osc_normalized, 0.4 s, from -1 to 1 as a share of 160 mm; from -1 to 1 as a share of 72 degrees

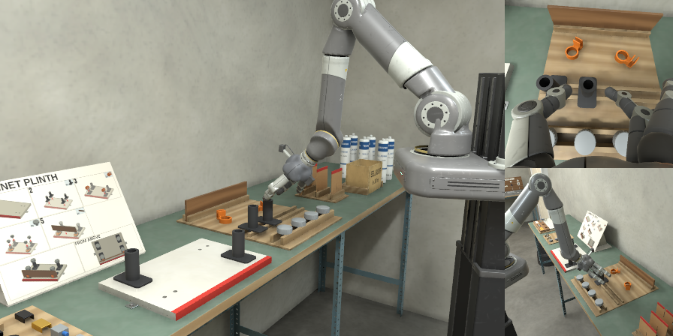R 524 -292 123, 62 -29 -73, -42 -91 0, 59, tips 0 -43 176, 30 124 157, 0 40 178, -30 124 157. Base. Camera 364 1284 535, 15 -97 -20, -99 -15 1

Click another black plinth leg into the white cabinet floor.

[0.099, -0.039, -0.206, 0.004, 0.009, -0.007, 0.67, 0.000, 0.089, 0.001, 0.000, 0.000, 0.000, 0.000, -0.091, 0.001, 0.000, 0.000, 0.000, 0.000, 0.000, 0.000]
